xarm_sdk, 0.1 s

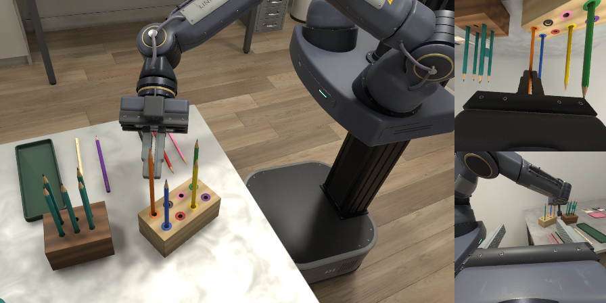R 437 -127 256, 8 99 -7, 100 -8 2, 110. L 655 297 166, 23 84 -49, -97 26 -1, 6. Camera 711 698 628, -29 -64 -71, -94 31 11
right.set_servo_cartesian([436.6, -127.4, 256.0, 164.2, -85.9, 101.2])
right.set_gripper_position(850)
left.set_servo_cartesian([655.3, 296.5, 165.5, -179.3, 61.0, -104.3])
left.set_gripper_position(44)

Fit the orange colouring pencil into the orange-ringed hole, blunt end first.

right.set_servo_cartesian([436.8, -127.3, 256.0, 163.6, -85.8, 101.8])
left.set_servo_cartesian([654.6, 293.9, 162.1, -179.4, 60.1, -104.3])
left.set_gripper_position(4)
